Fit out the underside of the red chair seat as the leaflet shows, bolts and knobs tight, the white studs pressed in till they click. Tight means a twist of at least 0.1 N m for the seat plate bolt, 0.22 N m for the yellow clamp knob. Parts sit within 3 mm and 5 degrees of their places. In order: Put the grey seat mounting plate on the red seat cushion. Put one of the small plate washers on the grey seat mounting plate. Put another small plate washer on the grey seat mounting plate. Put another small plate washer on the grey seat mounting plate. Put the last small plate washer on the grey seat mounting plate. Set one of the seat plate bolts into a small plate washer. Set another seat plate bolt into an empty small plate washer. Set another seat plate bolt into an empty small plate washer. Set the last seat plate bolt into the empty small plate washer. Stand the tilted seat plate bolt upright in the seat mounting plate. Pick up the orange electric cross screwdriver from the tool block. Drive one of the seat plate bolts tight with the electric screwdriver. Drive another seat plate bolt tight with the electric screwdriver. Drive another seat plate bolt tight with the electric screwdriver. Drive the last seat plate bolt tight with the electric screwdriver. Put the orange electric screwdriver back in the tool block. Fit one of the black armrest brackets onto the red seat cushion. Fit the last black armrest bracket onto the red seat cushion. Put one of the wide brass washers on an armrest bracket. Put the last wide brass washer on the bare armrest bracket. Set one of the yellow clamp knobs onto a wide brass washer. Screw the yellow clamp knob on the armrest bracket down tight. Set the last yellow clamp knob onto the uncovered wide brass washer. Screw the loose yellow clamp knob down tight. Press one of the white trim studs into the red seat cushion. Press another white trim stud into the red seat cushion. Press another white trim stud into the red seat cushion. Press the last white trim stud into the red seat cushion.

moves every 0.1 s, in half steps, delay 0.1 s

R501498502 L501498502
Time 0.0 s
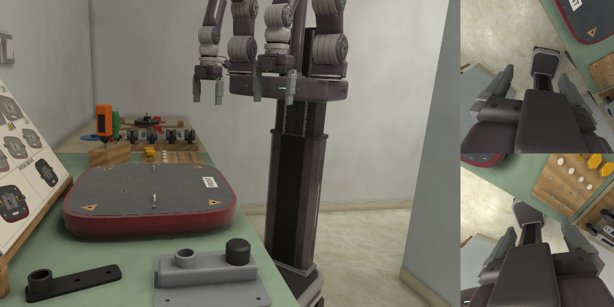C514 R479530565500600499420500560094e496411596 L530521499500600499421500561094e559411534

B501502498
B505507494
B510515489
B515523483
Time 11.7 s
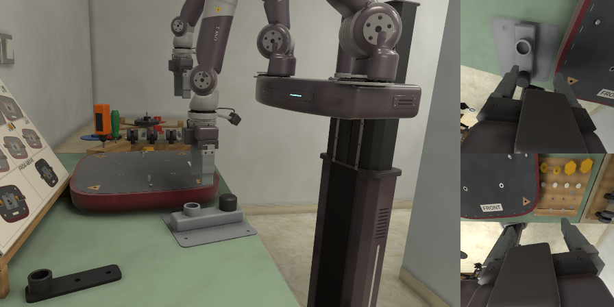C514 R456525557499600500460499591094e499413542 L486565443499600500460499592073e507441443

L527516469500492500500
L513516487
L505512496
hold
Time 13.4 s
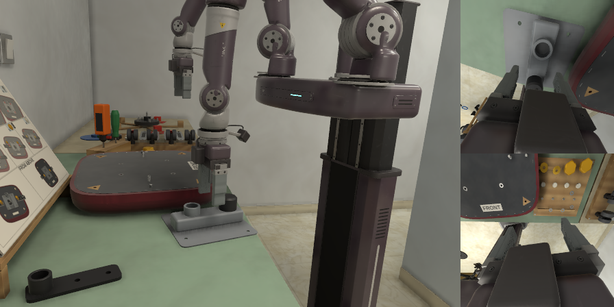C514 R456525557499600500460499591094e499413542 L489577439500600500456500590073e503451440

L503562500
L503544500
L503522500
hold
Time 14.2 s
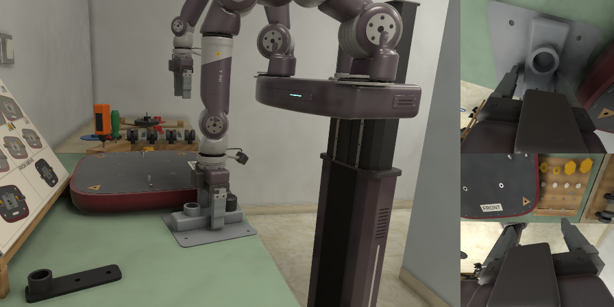C514 R456525557499600500460499591094e499413542 L489587440500600500456500590069e501461440

L502498499501500502460
L502498499501500502490
L502498499501500502490
L502498499500500500490
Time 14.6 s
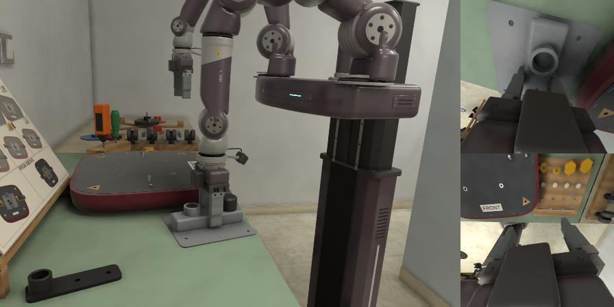C514 R456525557500600500460499591094e499413542 L489587440500600500456500590050e501461440

hold
hold
hold
hold
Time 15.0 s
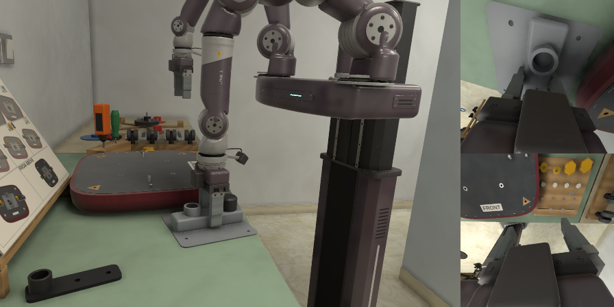C514 R456525557499600500460499591094e499413542 L489587439500600500456500590050e501461440

hold
R492512499500486500500 L505498486
R477528500500468500500 L509496475
R462544499500452500500 L511494469
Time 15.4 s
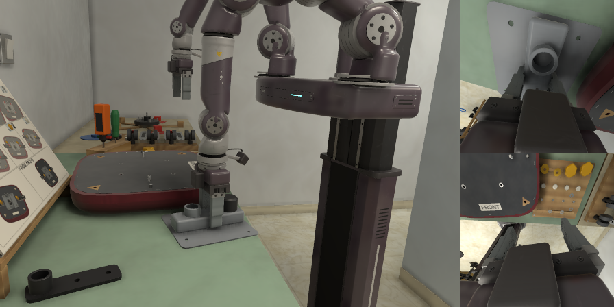C514 R455527557500600500453500588094e498414542 L490587438500600500456500590050e501461439

R453554498501440502486 L511486469
R448562498501432502500 L511468479
R446564499498428501500 L505448491
R444566503498426501500e463536508 L503432498e528440501
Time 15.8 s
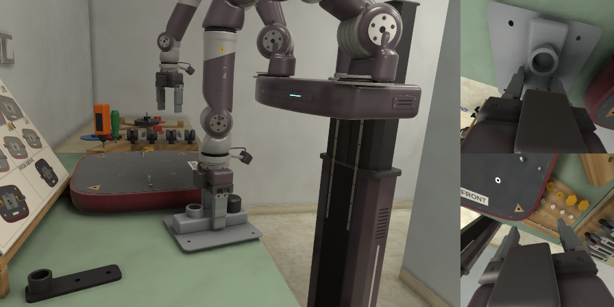C514 R442541557500600500415500553080e482427545 L491582432500600500456500590050e503456434

R444566503500426503500 L503420500
R442566500501428502500 L502420499
R442564497501428502500 L500426497
R448562498500430503500 L500442497
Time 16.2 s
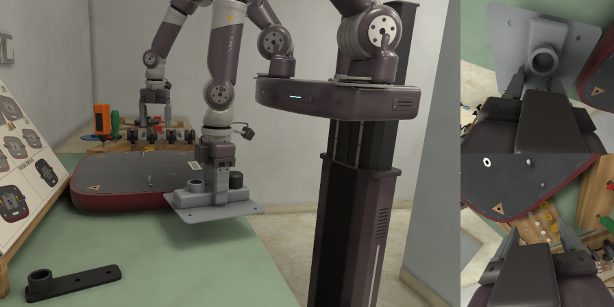C514 R430556557501600500400501502080e470442546 L492567432500600500456500590050e510442435

R454556500500438503500 L502454499
R470546500501460504500 L503472500
R484536499501482504500
R494520499
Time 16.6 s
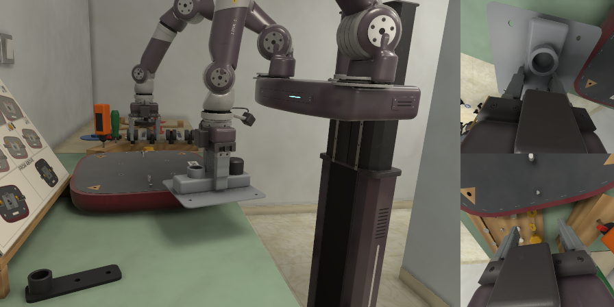C514 R423567557500600500404500470080e465453547 L492562432500600500456500590050e512438435

R500504500 L502492499
hold
R503496500500500500500
hold
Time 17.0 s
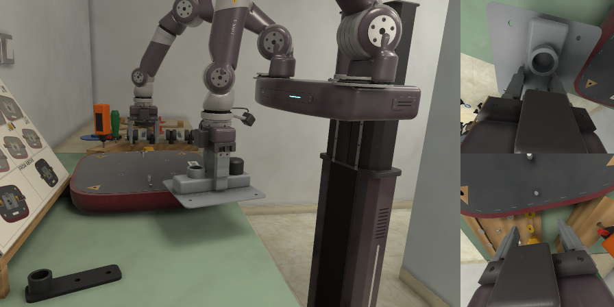C514 R422568557499600500405499470080e465454547 L492562432500600500456500590050e512438435

hold
R503516500
R503534500
R503544500
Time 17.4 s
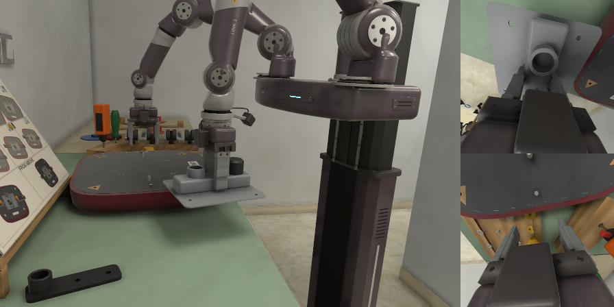C514 R422572557500600500405500470080e464458547 L492562432500600500456500590050e512438435

R502544499
R505538496
R507526492
R509512485
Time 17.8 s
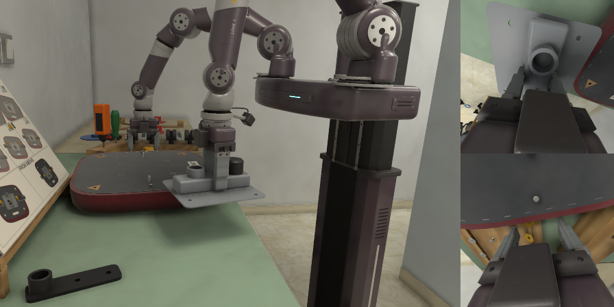C514 R422580557500600500405500470080e462464547 L492562432500600500456500590050e512438435

R511502481
R511498479
R510496477
R514496469
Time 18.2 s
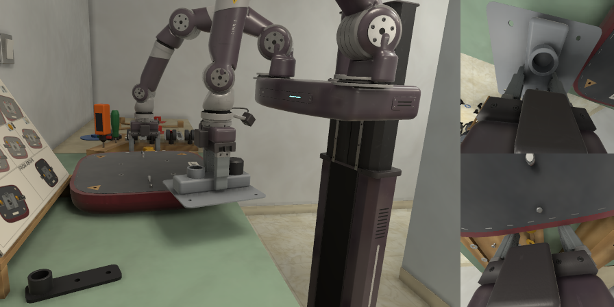C514 R424581553499600501405499470080e462464545 L492562432500600500456500590050e512438435

R519494460
R523490452
R522488450498502501500
R523488452
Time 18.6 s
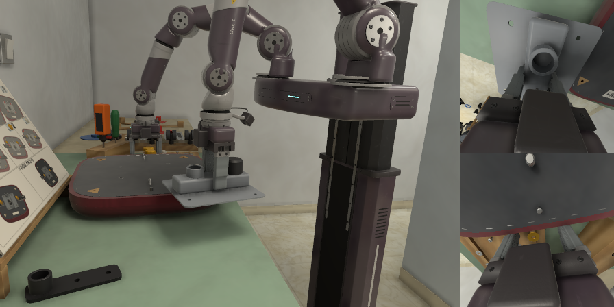C514 R426582547499600501404500471080e462463541 L491562433500600500456500590050e512438435

R520490457
R520492457
R520492457499500498500
R522492453
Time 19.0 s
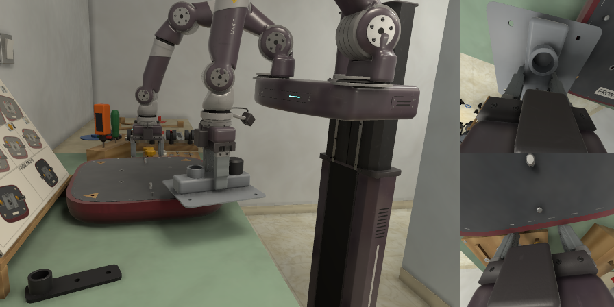C514 R430582538499600501404499472080e463461535 L491562433500600500456500590050e512438435

R520492451
R523494452
R523494452497500500500
R521494456
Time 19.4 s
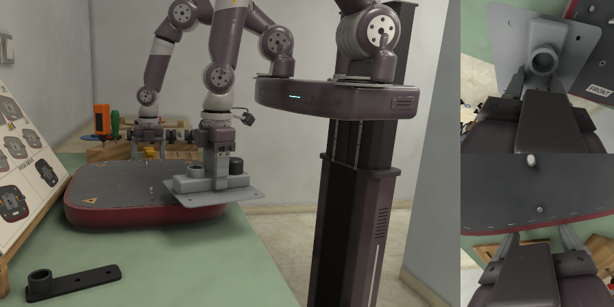C514 R433582531499600501404499473080e463460531 L492562432500600500456500590050e512438435

R519494460
R515496473
R511496481
hold
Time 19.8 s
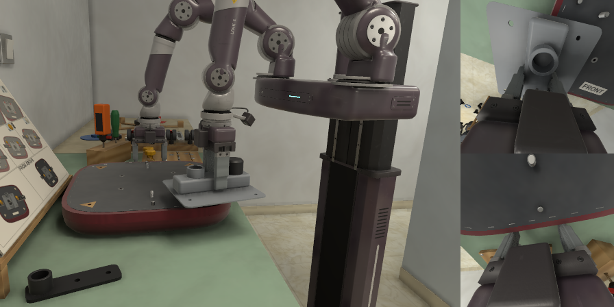C514 R435581526499600500404499473080e464459526 L492562432500600500456500590050e512438435

R507496492500498500500
hold
hold
R504494502 L492490516500502503500
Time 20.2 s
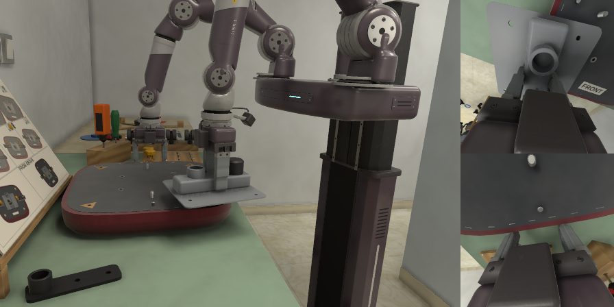C514 R435581525499600501404499473080e464459526 L492562432500600500456500590050e512438435

R502492509 L480488533501504502500
R498490514 L466486554500506500500
R497490515 L454486571500508500500
R500478513 L447488582501510502500
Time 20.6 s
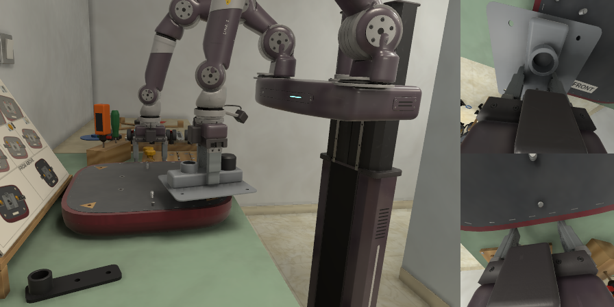C514 R435580527499600500404499473080e464458528 L486561441500600500459500591050e511438440

R506460511500502500500 L442490588501512502500
R518440519500512500500 L442492588500512503500
R529424531500522500460 L443494587500512503500
R539412543500530500500 L448498583501512502500
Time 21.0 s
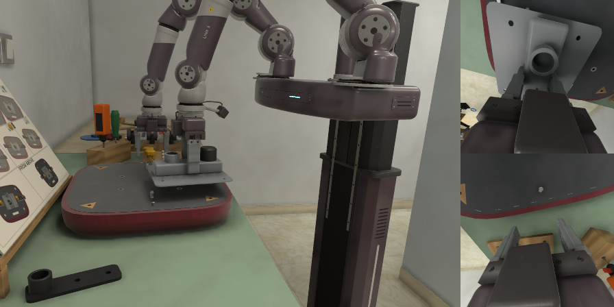C514 R436571531499600500402499478080e466451530 L474561460500600500467500594050e508442453

R545406551500534500500 L452500575501510502500
R546404553500536497500 L465500555501506502500
R546404553500536497500 L475498537502504503500
R546402553500536497500 L489500519
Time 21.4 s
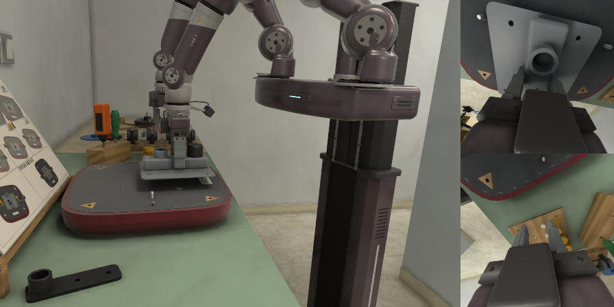C514 R445551542499600500400499503040e477433537 L465563474500600500473500596050e505449462

R545404551500536497500 L498500504
R542412548500532497500
R536426540502528499500
R529444531502520499500
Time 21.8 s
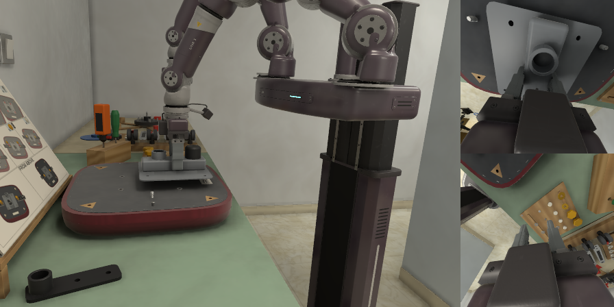C514 R454530554499600500404499529040e495416541 L463565476499600501473499596050e504451463

R519460521499514498500 L502492499
R510478510499508498500
hold
hold
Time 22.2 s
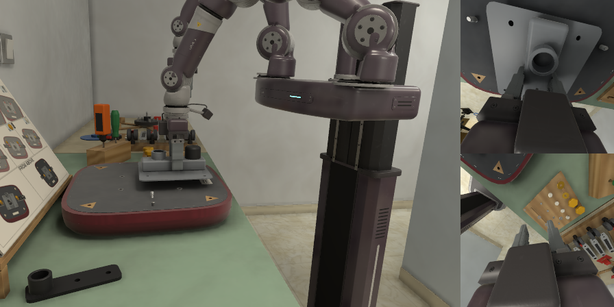C514 R456525557499600500407499536040e499413542 L463565475499600501473499596050e504451463

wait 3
R504496499
R506496498
hold
hold
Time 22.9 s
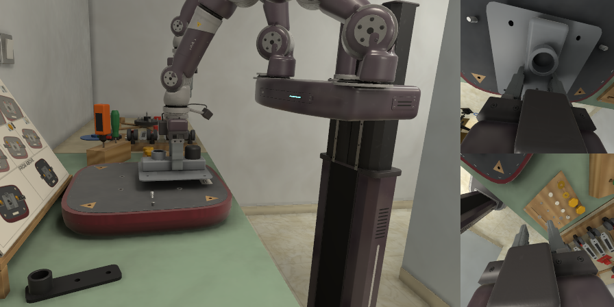C514 R456525557500600500407500536040e499413542 L463565475499600501473499596050e504451463

hold
L485492494
L466494489
L448496485
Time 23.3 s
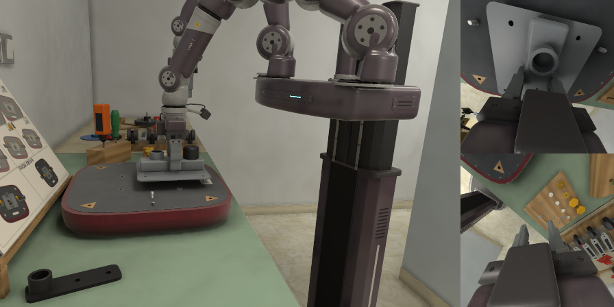C514 R456525557499600500407500536040e499413542 L460565474500600501473499596050e502453462

L444500483
L452504484
L466508489
L481512495498500501500
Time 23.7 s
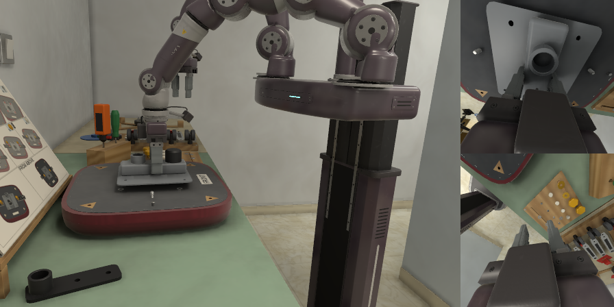C514 R456525557500600500407500536040e499413542 L450567471500600501473499596050e499460460

L493514498
L500508500
L502496499
hold
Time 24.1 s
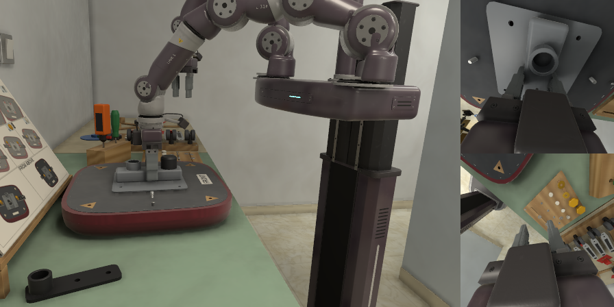C514 R456525557499600500407500536040e499413542 L448571471500600500473500596050e497466460

hold
hold
L503494500
L503498500
L504498499
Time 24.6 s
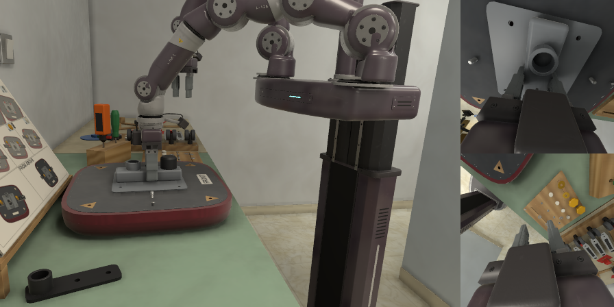C514 R456525557500600500407500536040e499413542 L448572471500600500473500596050e497466460

L504498499
L503490500
hold
L502490499
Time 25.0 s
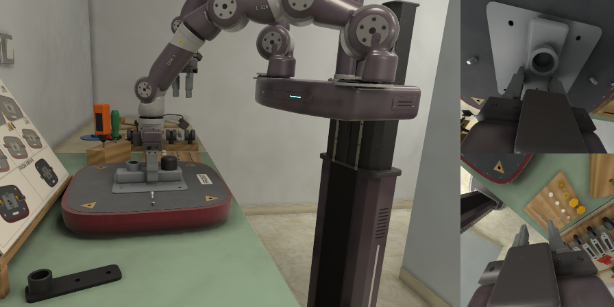C514 R456525557500600500407500536040e499413542 L448572471500600500473500596050e497466460

hold
hold
hold
L502498499500500500518
hold
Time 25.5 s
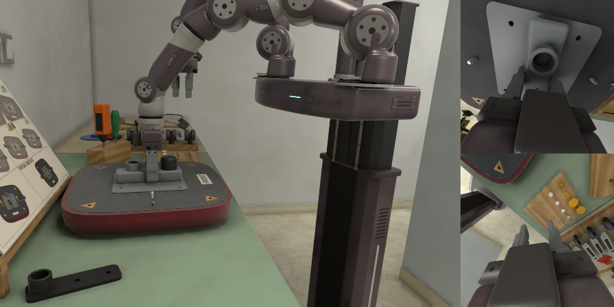C514 R456525557500600500407500536040e499413542 L448572471499600500473500596054e497466460

hold
hold
R504508502500502500500 L504488499
R507524509500508500500 L504468499
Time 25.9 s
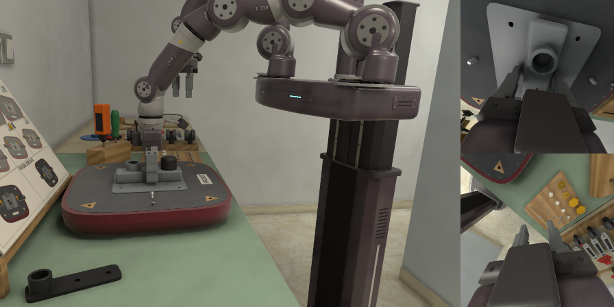C514 R456525557499600500407500536040e499413542 L448572471500600500473500596068e497466460

R512548519500514500485 L509442493
R515570529500520500500 L519416482
R520588535500526500500 L536408465
R523600540501528502500 L554416443
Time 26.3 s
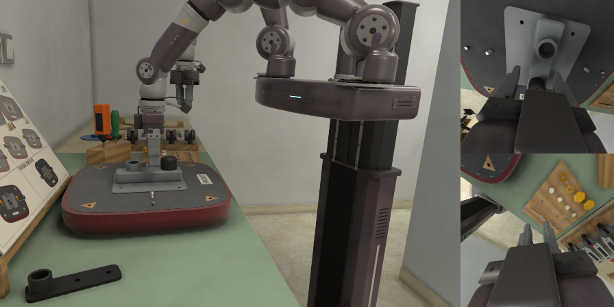C514 R458538562500600499412501547025e494419546 L450558469499600500473500596068e500455459

R523608543501530502500 L569434426
R523608543501530502500 L579456413
R522604541501530502500 L586470405
R519590538503526500500 L587476407
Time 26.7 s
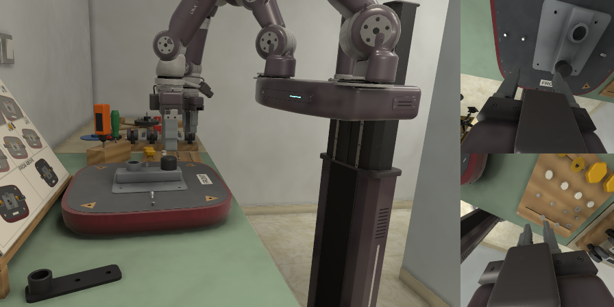C514 R463561571500600499424501565025e484435558 L464546452499600500473499596068e509436450

R516572528503520500500 L589476406
R511552517501512502500 L589476403
R506532508501506502500 L588476404
R502518503 L588478404
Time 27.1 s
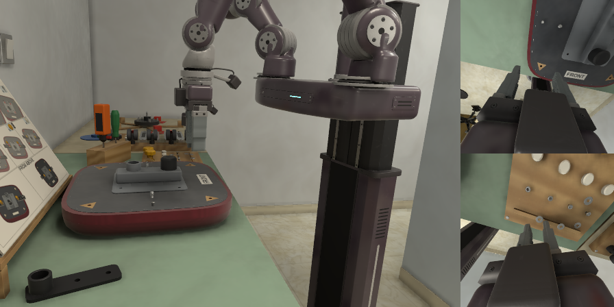C514 R466576576500600499433501574025e481449566 L482541432499600500473499596068e519426438

R503508500 L588478404499500498500
L589476406
L587476407
L587476407
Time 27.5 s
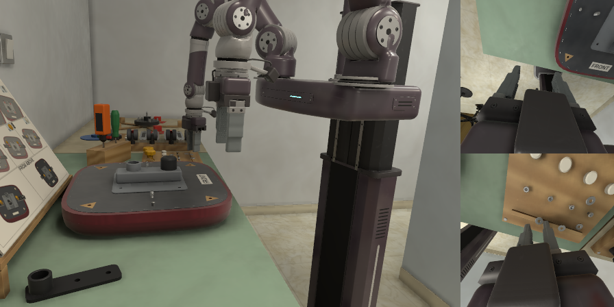C514 R466578576500600499433501574025e480452567 L502535409499600500473499596068e534417424

L587478407
L586478405499500498500
L586476405
L588476404
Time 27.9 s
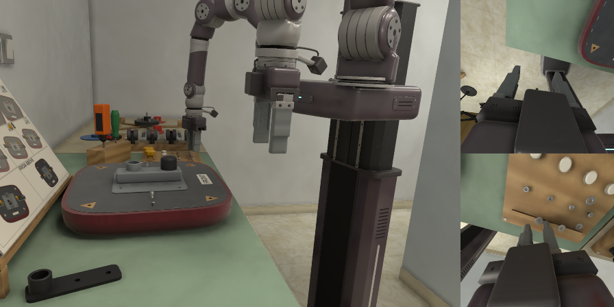C514 R466578576500600499433500574025e480452567 L520530389498600501473499596068e546414415

L583478411
L576480418
L561484435
L544488453
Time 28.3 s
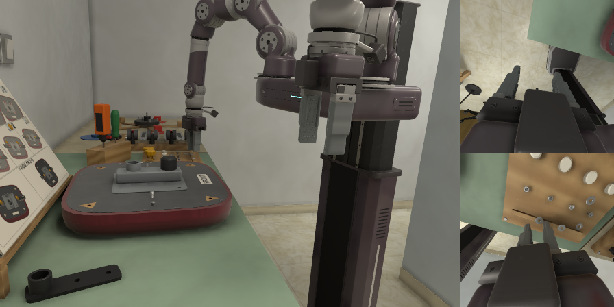C514 R466578576500600499433500574025e480452567 L536526372499600500473499596068e555413409

L528492471
L513496487
hold
L502500499
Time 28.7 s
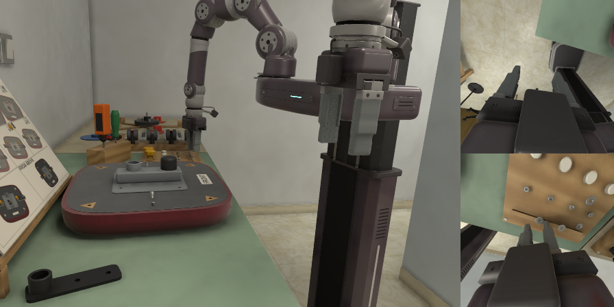C514 R466578576500600499433500574025e480452567 L539525369499600500473500596068e557413408

hold
hold
hold
R498500501
hold
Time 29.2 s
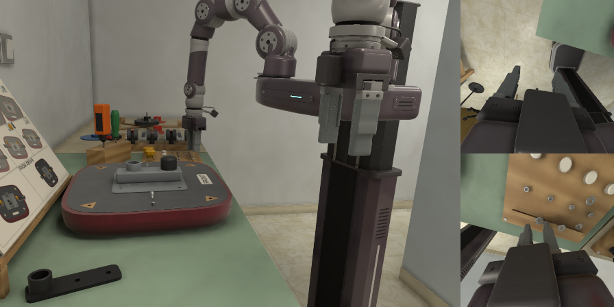C514 R466578576500600499433500574025e480452567 L539525369500600500473500596068e557413408

hold
hold
R503514500
R501530502
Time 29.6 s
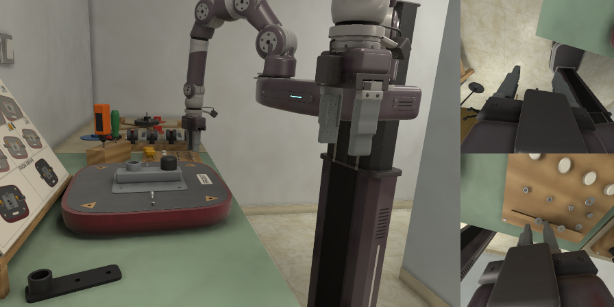C514 R465578577500600499433500574025e480452567 L539525369500600500473500596068e557413408

R498536501
R498530501
R500516500
R503504500501502502500
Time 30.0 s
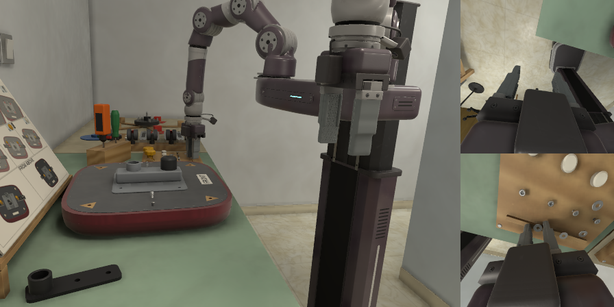C514 R465586577500600499433501574025e478459568 L539525369500600500473500596068e557413408

hold
hold
L503498500
hold
R500500500500500500497
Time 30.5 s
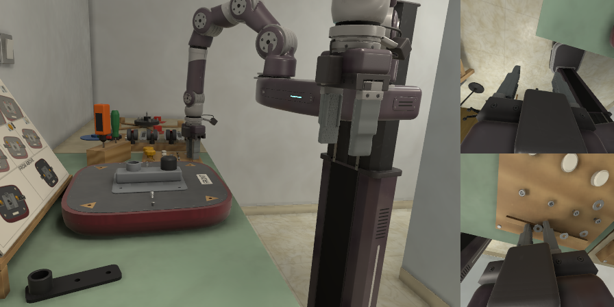C514 R465586577499600500434500575025e478459568 L539525368500600500473500596068e557413408

hold
R503500500500500500497
hold
R502500499500500500497
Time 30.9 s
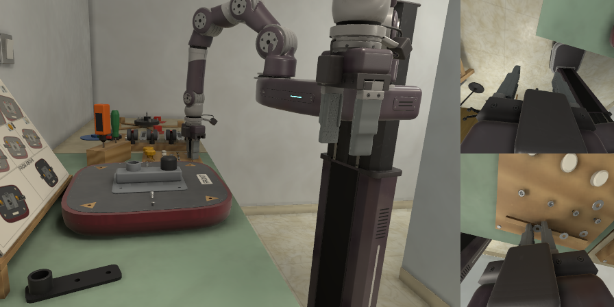C514 R465586577499600500434500575019e478459568 L539525368500600500473500596068e557413408

hold
hold
hold
R500486487
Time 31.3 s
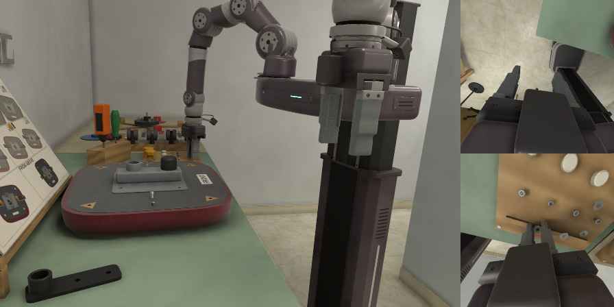C514 R465586577499600500434500575018e478459568 L539525369500600500473500596068e557413408

R500470470500498500496
R497462437500498500509
R495464405500498500500
R495462385499496498500
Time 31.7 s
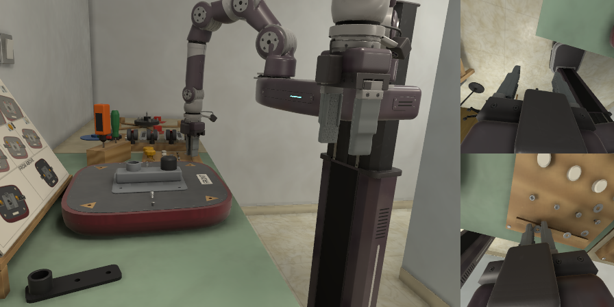C514 R465581570499600500433499574018e477454563 L539525369500600499473500596068e557413408

R492462379
R490464376497498500500
R489466375498496501500
R489470372
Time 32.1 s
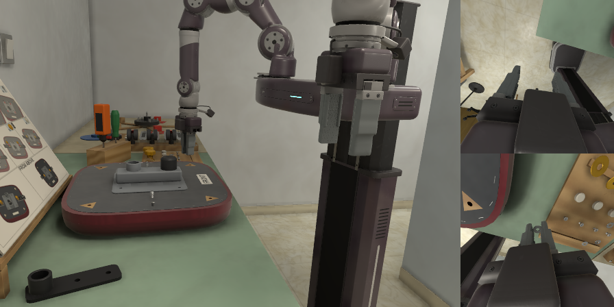C514 R463572541499600500431499573018e473444536 L539525368500600500473500596068e557413408

R488478370497498500500
R487480369497496500500
R488480373
R487482389499498498500
